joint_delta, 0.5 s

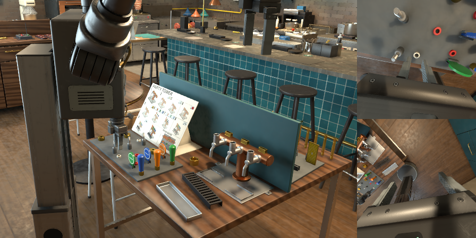R joints -21 147 45 103 -83 52 139, 436 -340 690, 0 0 -100, 0 -100 0, 110. L joints 32 78 -122 118 0 -38 -55, 94 461 71, 0 0 -100, 47 -88 0, 28. Torso joints 936. Base. Camera 140 -1113 817, 14 92 -36, 99 -15 2

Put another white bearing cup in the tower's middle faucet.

R501499500501500500500500 L469440504422524522516500 B500500500
